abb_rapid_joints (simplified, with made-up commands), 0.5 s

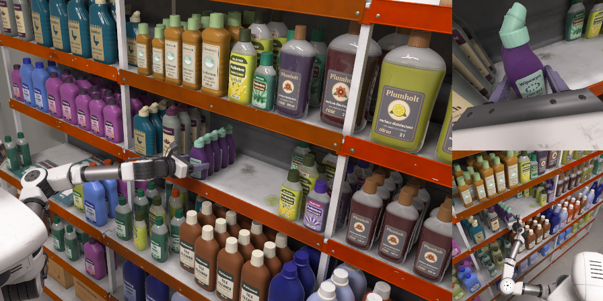R joints -55 103 73 111 141 51 -68, 889 -62 1129, 97 -20 -16, -20 -98 -1, 68. Torso joints 514. Base. Camera -140 -950 1829, 72 54 -43, 62 -79 4
MoveAbsJ [-55.5,103.2,73.0,111.1,140.6,51.4,-67.8], v10, fine, tool0;
g_MoveTo 67.7;
Set_torso [514.5];
Set_base [0.0,0.0,0.0];

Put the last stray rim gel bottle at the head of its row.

MoveAbsJ [-55.6,103.0,73.1,111.3,140.9,51.3,-67.9], v10, fine, tool0;
g_MoveTo 86.7;
